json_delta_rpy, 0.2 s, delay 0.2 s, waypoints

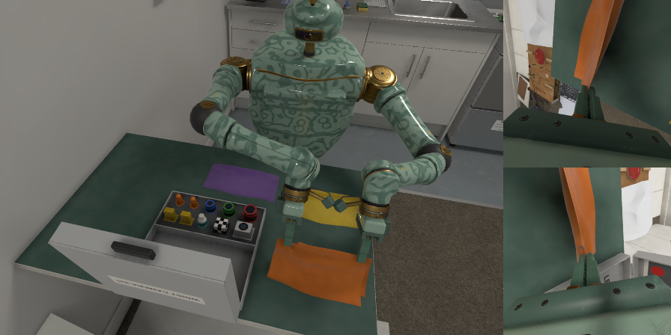R 641 -18 89, 47 -5 -88, 88 -8 47, 2. L 664 169 89, 46 -5 -88, -88 9 -47, 2. Base. Camera 1121 -64 798, -72 -8 -69, -13 99 1

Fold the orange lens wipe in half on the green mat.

{"right": {"position": {"x": -16.4, "y": 2.0, "z": 0.0}, "rotation": {"roll": -0.1, "pitch": 1.8, "yaw": 0.0}, "grip": 0.00}, "left": {"position": {"x": -16.4, "y": 2.0, "z": 0.0}, "rotation": {"roll": 0.3, "pitch": 1.9, "yaw": 0.0}, "grip": 0.00}, "base": {"forward": 0.1, "left": 0.1, "turn_left": 0.1}}
